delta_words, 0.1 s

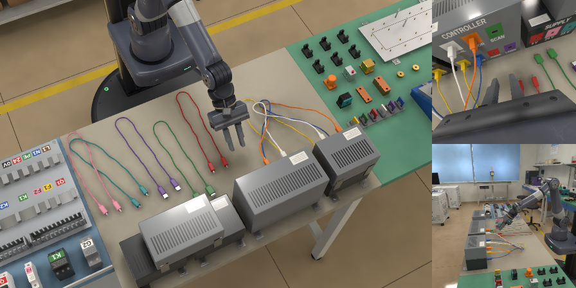R 92 1402 763, 28 77 -58, -90 1 -43, 25. Base. Camera 1503, 2 88 48, 100 -2 0

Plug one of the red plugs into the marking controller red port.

R left 45 down 25 near 8 tipaway 0 open 1 B500500500
